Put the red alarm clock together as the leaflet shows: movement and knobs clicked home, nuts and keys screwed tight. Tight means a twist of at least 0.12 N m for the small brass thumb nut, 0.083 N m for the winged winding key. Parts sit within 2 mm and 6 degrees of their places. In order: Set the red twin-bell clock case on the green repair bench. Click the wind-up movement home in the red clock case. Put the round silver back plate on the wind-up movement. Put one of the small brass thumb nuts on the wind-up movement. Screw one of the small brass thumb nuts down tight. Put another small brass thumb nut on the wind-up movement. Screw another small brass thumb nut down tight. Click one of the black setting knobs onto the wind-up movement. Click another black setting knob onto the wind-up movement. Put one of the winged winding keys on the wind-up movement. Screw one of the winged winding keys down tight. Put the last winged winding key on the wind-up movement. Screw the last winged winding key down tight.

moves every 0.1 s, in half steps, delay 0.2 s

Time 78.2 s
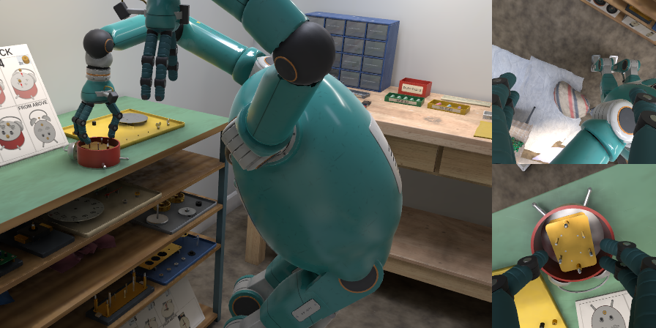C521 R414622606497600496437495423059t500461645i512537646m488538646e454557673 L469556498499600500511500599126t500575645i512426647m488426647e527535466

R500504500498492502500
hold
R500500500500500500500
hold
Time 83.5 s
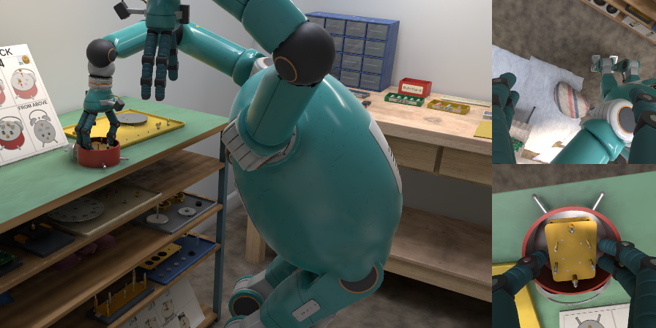C521 R414626606496600494445492417058t500461646i512536646m488536647e453559674 L469556498499600500511500599126t500575645i512426647m488426647e527535466

R500482500
R500478500
R500476498
R500484498
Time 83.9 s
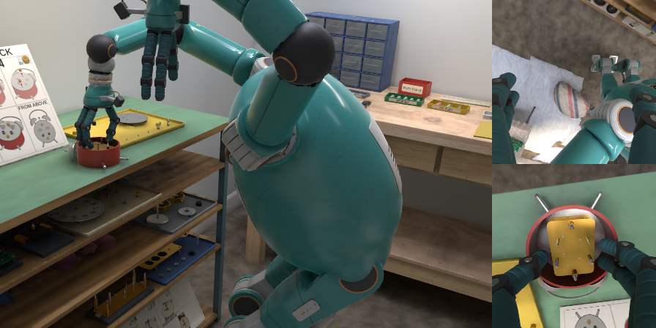C521 R414623606496600494445492417057t500462646i512536646m488536647e454558674 L469556498499600500511500599126t500575645i512426647m488426647e527535466

hold
hold
R500512502i500501500m500501500
R502522502e498504500
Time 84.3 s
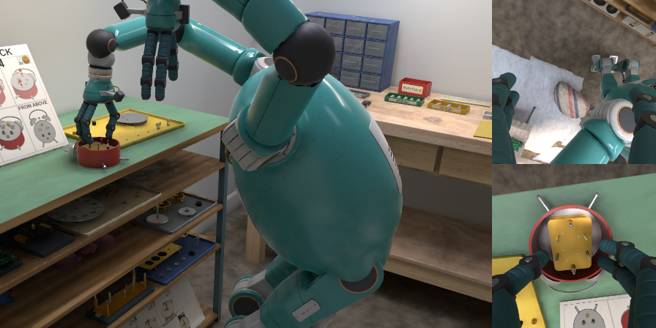C521 R414621606496600494445492417057t500462646i512536646m488536647e454557674 L469556498499600500511500599126t500575645i512426647m488426647e527535466

R502526502e498504500
R500520500500498500500
R500518500
R500512500
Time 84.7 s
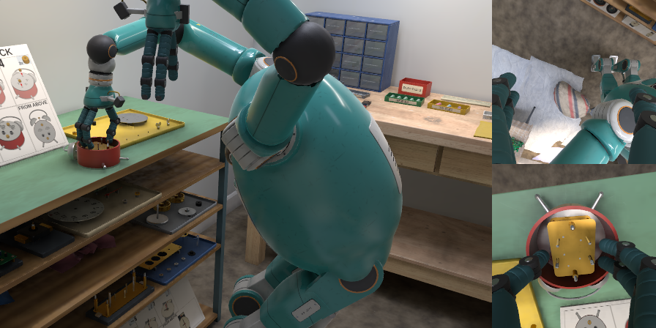C521 R414625606496600494446493416057t500462646i512537646m488537647e454558674 L469556498499600500511500599126t500575645i512426647m488426647e527535466

R500510500
R500508500
hold
Rt500499500
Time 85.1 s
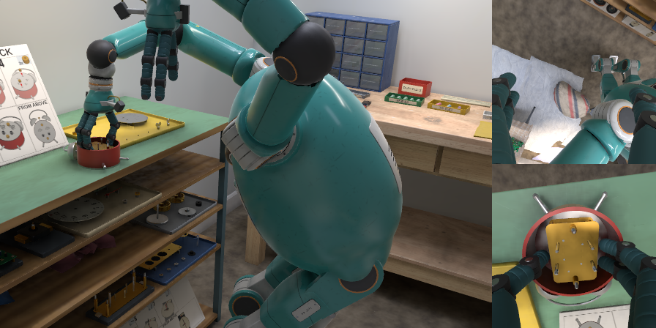C521 R414627606496600494446492416056t500463646i512536646m488537647e453559674 L470556498499600500511500599126t500575645i512426647m488426647e527535466

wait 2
Rt500505500i500495500m500495500
hold
Rm500495500
Rt500503499i500498500m500498500
Rt500507498i500496499m500495499
Rt500510498i500493499m500493499
hold
Rt500510498i500491499m500491498
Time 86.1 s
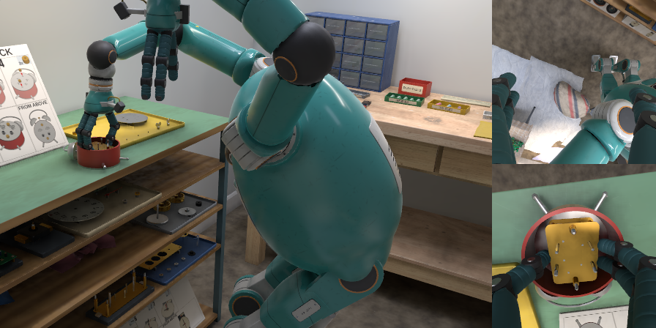C521 R414628606496600493446492416051t500466645i512534646m488534646e453560675 L469556498499600500511500599126t500575645i512426647m488426647e527535466

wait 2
R500502500
R500504500
R500502500
R500498500
R500494500
R500492500
R500492500
hold
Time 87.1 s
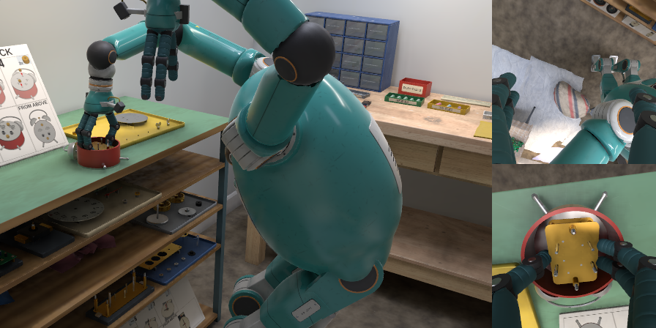C521 R414627606496600494446492416051t500466645i512534646m488534646e453560675 L469556498499600500511500599126t500575645i512426647m488426647e527535466

hold
hold
R500502500t500508499i500494499m500495500
R500504500t500503500i500498500m500498500
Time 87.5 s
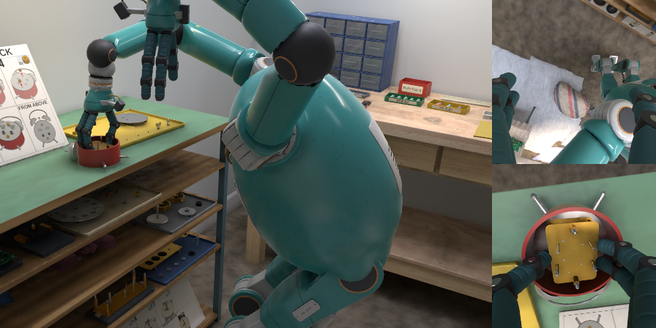C521 R414627606496600493446492416050t500466645i512534646m488533646e453559675 L469556498499600500511500599126t500575645i512426647m488426647e527535466

Rt500499500i500501500m500501500
Rt500498500i500503500m500502500
R500496500m500502500
R500492500m500502500
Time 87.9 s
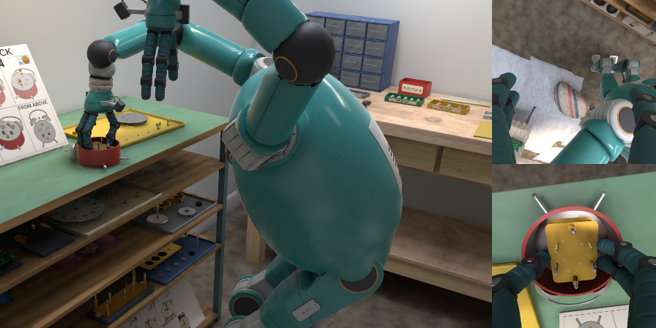C521 R414627606496600494446492416055t500463646i512535646m488535646e453560675 L469556498499600500511500599126t500575645i512426647m488426647e527535466

R500486500m500501500
R500482500
R500478500
R500478500t500499500
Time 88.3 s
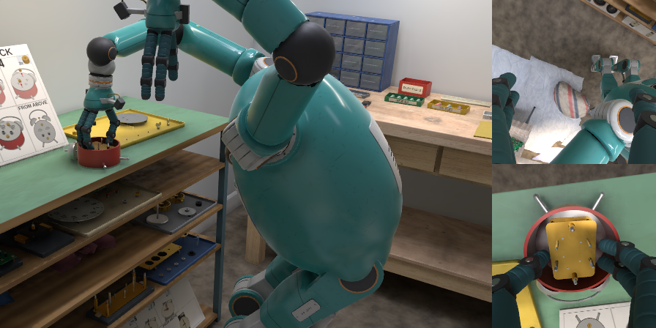C521 R414625606496600494446492416056t500463646i512536646m488536646e454559675 L469556498499600500511500599126t500575645i512426647m488426647e527535466

R500486500
hold
hold
R501484508t500496500i500504501m500505501
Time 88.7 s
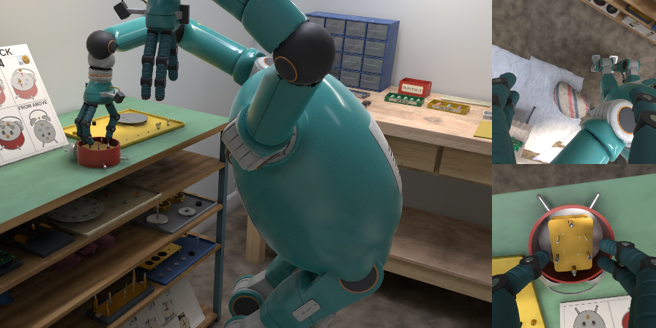C521 R414621606496600494446492416057t500462646i512536646m488536646e454557674 L469556498499600500511500599126t500575645i512426647m488426647e527535466

R501470522500502500500t500488500i500512501m500513501
R503474553500506500500t500480500i500520500m500521500e525486538
R506490581500510498500t500477500i500526500m500526500e537492557
R505498600500514498500t500478500i500523499m500523499e544502568
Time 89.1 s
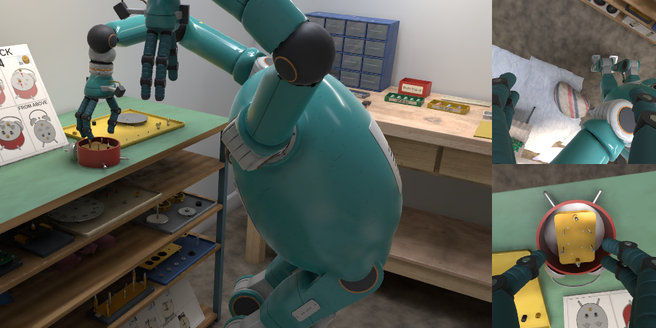C521 R414617612496600494445492417077t500452646i512546648m488546647e457555679 L469556498499600500511500599126t500575645i512426647m488426647e527535466

R504500607502516498500e548506569
R504500609502518498500t500492499e552504565
R506500610502518498500m500502500
R506500610502520498500
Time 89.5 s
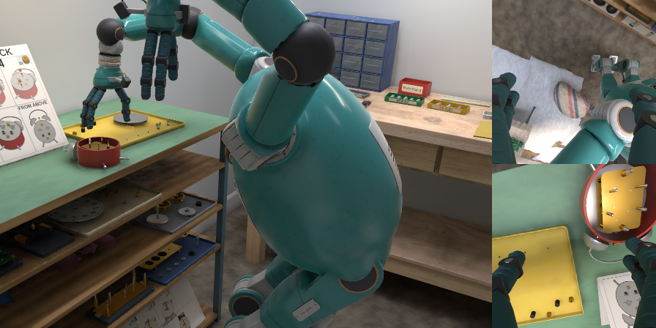C521 R415617634496600495435494424120t500431646i512568647m488569647e467556693 L469556498499600500511500599126t500575645i512426647m488426647e527535466

R506500610503520496500
R506500608503520496500
R506500610502520498500e550504537
R504500609502520498500
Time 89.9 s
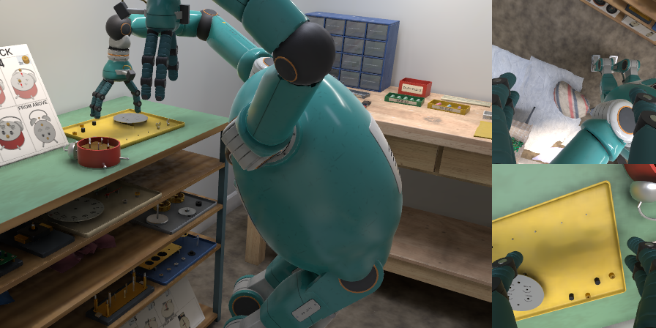C521 R417617658497600497425496434122t500430645i512569647m488569647e479559704 L469556498499600500511500599126t500575645i512426647m488426647e527535466

R504500609502520498500
R506504608502520498500
R507506604502518498500
R505518585502514498500
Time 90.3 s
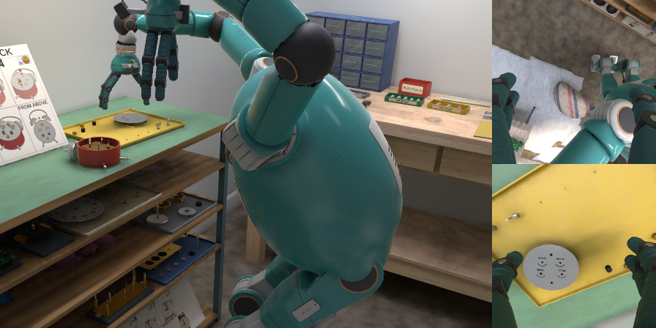C521 R418617682498600498416497446122t500430645i512569647m488569647e488561711 L469556498499600500511500599126t500575645i512426647m488426647e527535466

R502532561502510498500
R500538532502506500500
R501534510500504500500
R500518500
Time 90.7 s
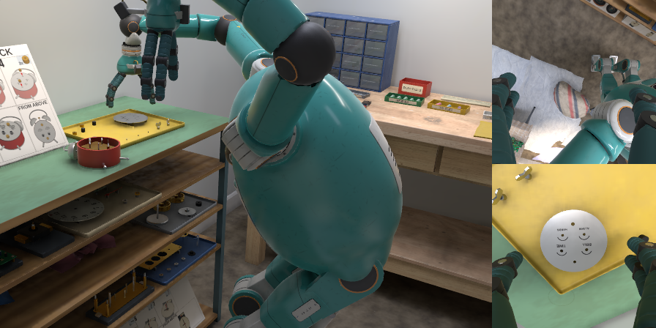C521 R419624696499600499411498454122t500430645i512569647m488569647e492563714 L469556498499600500511500599126t500575645i512426647m488426647e527535466

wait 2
R500500500
R500502500
R498512502e498496498
R496520501502500500500
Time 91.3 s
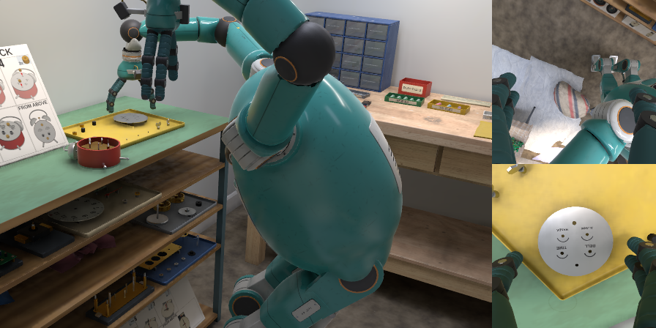C521 R419625696499600499411499454122t500430645i512569647m488569647e492564714 L469556498499600500511500599126t500575645i512426647m488426647e527535466

R496520501
R498520500
R500522500
R500524500
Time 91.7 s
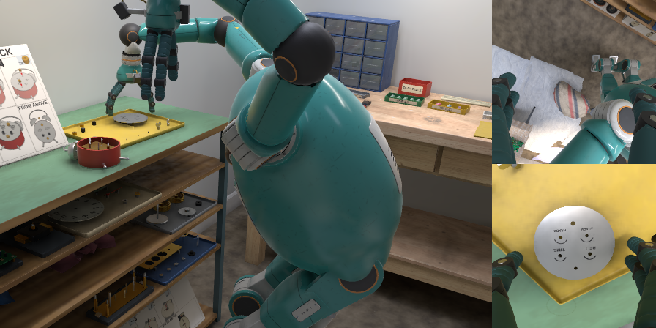C521 R418630696499600500411499454122t500430645i512569647m488569647e491564713 L469556498499600500511500599126t500575645i512426647m488426647e527535466

R500520500
R500516500
R500510500
hold
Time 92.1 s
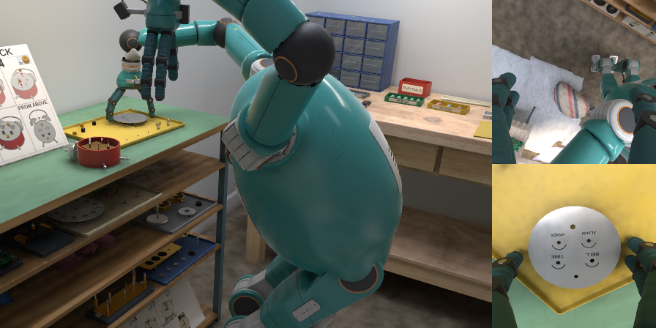C521 R418634696499600500411499454122t500430645i512569647m488569647e491565714 L469556498499600500511500599126t500575645i512426647m488426647e527535466

hold
Rt500506500i500496500m500496500
Rt500507500i500489500m500489500
hold
Ri500496500m500496500
Rt500502500i500498500m500498500
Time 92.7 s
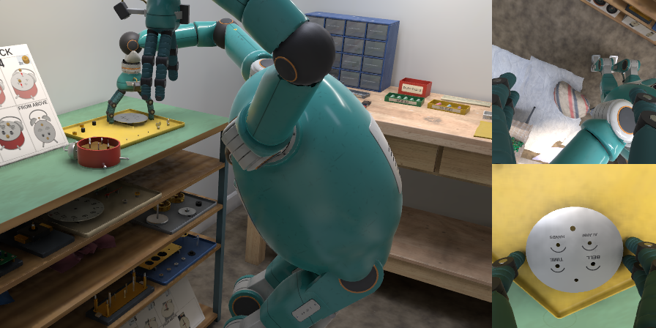C521 R418634696499600500411499454110t500435645i512562647m488562647e491566714 L469556498499600500511500599126t500575645i512426647m488426647e527535466

Rt500499501
Rt500502502i500495501m500496501
Rt500506502i500494501m500494501
Ri500494501
Rt500508501i500493500m500493500
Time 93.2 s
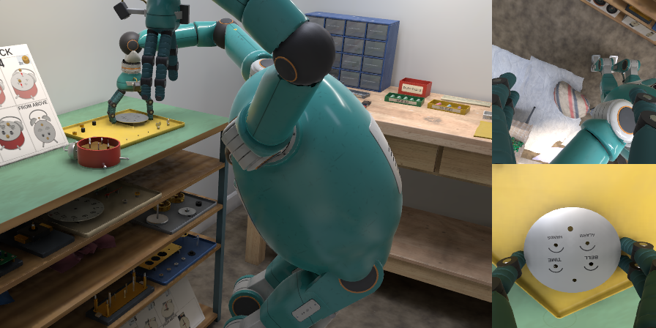C521 R418634696499600500411499454105t500436646i512558647m488558647e491566714 L469556498499600500511500599126t500575645i512426647m488426647e527535466

Rt500508501
hold
Rt500509501
R500496500t500508501
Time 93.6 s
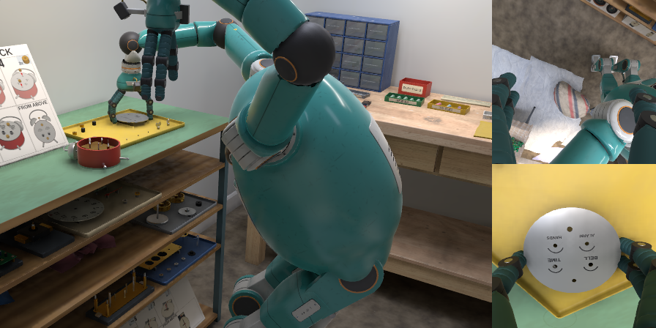C521 R418634696499600500411499454103t500437646i512556647m488556647e491566714 L469556498499600500511500599126t500575645i512426647m488426647e527535466

R500478500t500507501
R500456498500498502500t500506501i500496501m500496501
R500436484500494502500t500504501i500497501
R499428464500492500500t500503500i500498500m500498500
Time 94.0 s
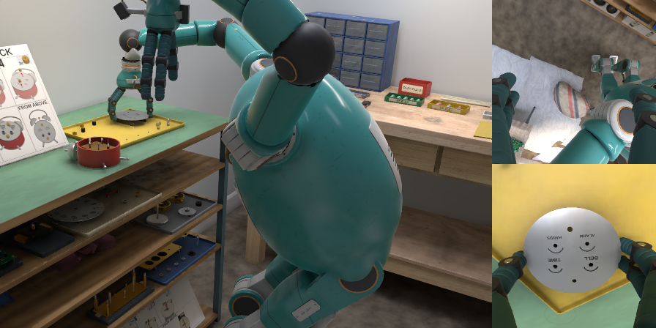C521 R418628696498600500412498453103t500437646i512557647m488557647e491565714 L469556498499600500511500599126t500575645i512426647m488426647e527535466

R495448431502488498500t500504500i500496500m500497500e478480483
R493474402502484498500t500507501i500494500m500495500e463480475
R492492390500482500500i500495501e457486472
R492498388500482500500t500505501i500497500m500497500e454486468
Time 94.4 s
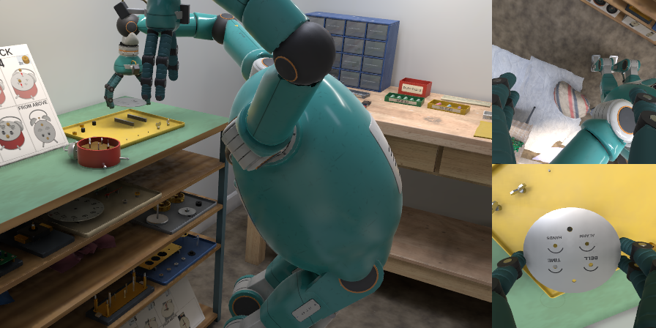C521 R417619682499600500416499446103t500436645i512556646m488557647e487561710 L470556498499600500511500599126t500575645i512426647m488426647e527535466

R492500388500482500500t500503501i500498501
R490500388500480500500t500502501m500498501
R492500388500480500500i500498501m500498501
R492500388500480500500t500502500i500499500m500499500e444490446
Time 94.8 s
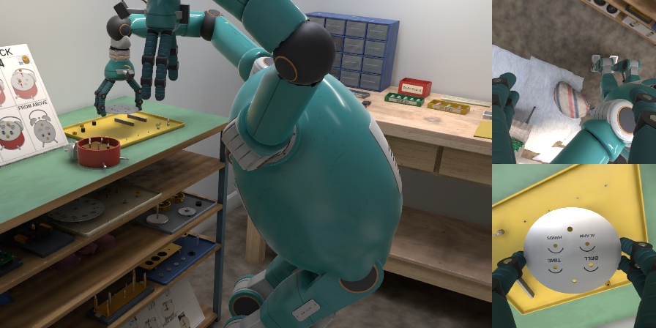C521 R415619655499600501426499433104t500436646i512557647m488557647e476558702 L469556498499600500511500599126t500575645i512426647m488426647e527535466

R493500386500480500500t500505501i500497500m500497500e444488438
R492500388500480500500t500509501i500494500m500494500e446488432
R492500388500482500500m500494501
R492500392500484500500t500509501i500493500m500493501
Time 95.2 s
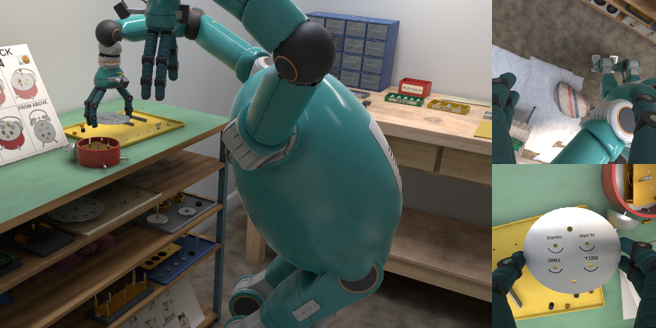C521 R413619631499600501437500423103t500437646i512556647m488557646e464556689 L469556498499600500511500599126t500575645i512426647m488426647e527535466

R493500402500486500500t500506501i500495501m500494501
R495500417500490502500t500505501m500495501
R498504441498494502500t500504501i500497501m500496501
R499508464498496500500t500503500i500497500m500497500e489496472
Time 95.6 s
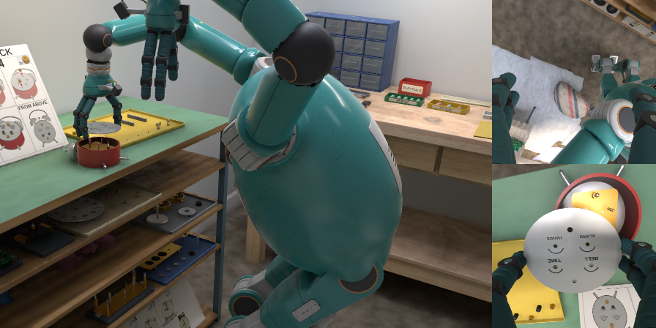C521 R412619612499600501443500418102t500437645i512556647m488557647e454556674 L469556498499600500511500599126t500575645i512426647m488426647e527535466

R498506484e496496485
R499500496500498502500
Rt500503501i500498500m500498500
hold
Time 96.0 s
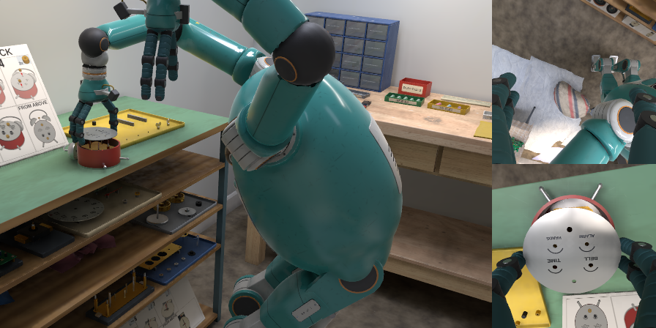C521 R412620607498600501445500416103t500436645i512556646m488556646e453556670 L469556498499600500511500599126t500575645i512426647m488426647e527535466

R500502500
R507506495500502498500
R515510490
R511512491
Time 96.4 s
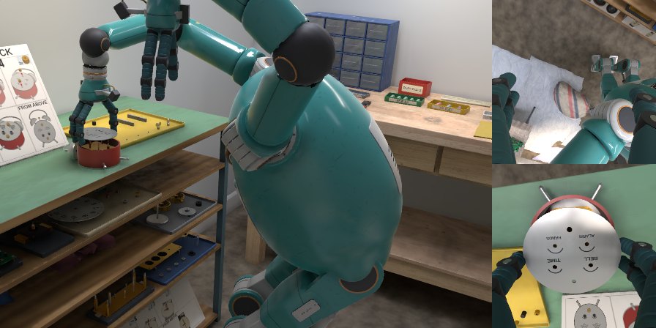C521 R413621607499600501445500417104t500436645i512556646m488557646e453556670 L469556498499600500511500599126t500575645i512426647m488426647e527535466

R504510497500500498500
R500508500
hold
R500500500
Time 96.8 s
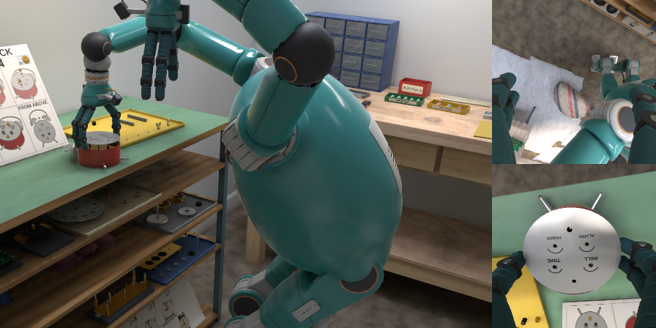C521 R414623606500600501445501417104t500436645i512556646m488557646e452557669 L469556498499600500511500599126t500575645i512426647m488426647e527535466

hold
Rt500503500
hold
R500502498502500502500
R500504498
R500506500
R500506502
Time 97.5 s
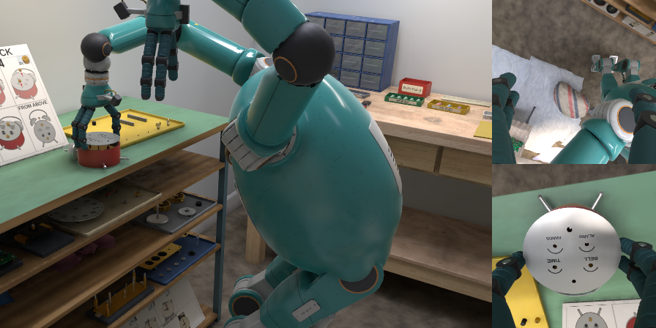C521 R414623606499600502445501417104t500436645i512556646m488557646e452557669 L469556498499600500511500599126t500575645i512426647m488426647e527535466

R500506500
R500508500
hold
hold
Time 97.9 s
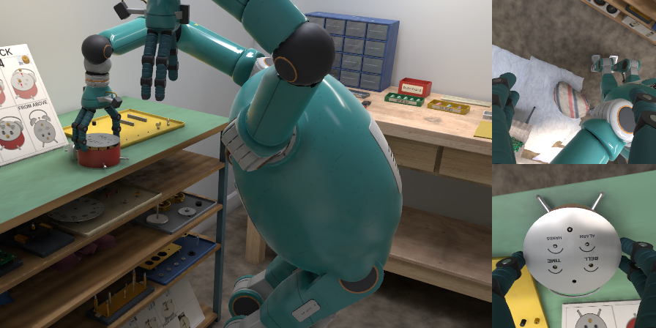C521 R414624606498600501445500417104t500436645i512557646m488557646e452558669 L470556498499600500511500599126t500575645i512426647m488426647e527535466

R500504502
hold
hold
Rt500502501i500498501m500498501
